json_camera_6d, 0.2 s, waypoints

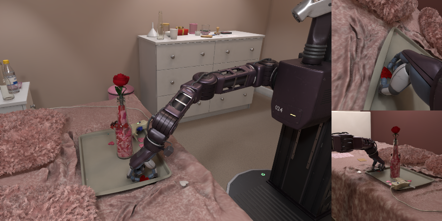R -68 221 746, 16 90 40, -98 20 -6, 16, tips 13 19 91, 14 58 91, 5 38 53, -8 36 47, -19 35 42. Camera 514, 1 -91 -42
{"arm": {"position": [-0.068, 0.221, 0.746], "rotation": [0.138, 0.385, -0.912, -0.978, 0.199, -0.064], "gripper": 0.016, "thumb": [0.013, 0.019, 0.091], "index": [0.014, 0.058, 0.091], "middle": [0.005, 0.038, 0.053], "ring": [-0.008, 0.036, 0.047], "little": [-0.019, 0.035, 0.042]}}

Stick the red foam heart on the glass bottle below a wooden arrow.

{"arm": {"position": [-0.068, 0.221, 0.746], "rotation": [0.110, 0.382, -0.917, -0.973, 0.228, -0.022], "gripper": 0.001, "thumb": [0.015, 0.023, 0.089], "index": [0.015, 0.054, 0.090], "middle": [0.005, 0.037, 0.054], "ring": [-0.008, 0.036, 0.048], "little": [-0.019, 0.035, 0.043]}}
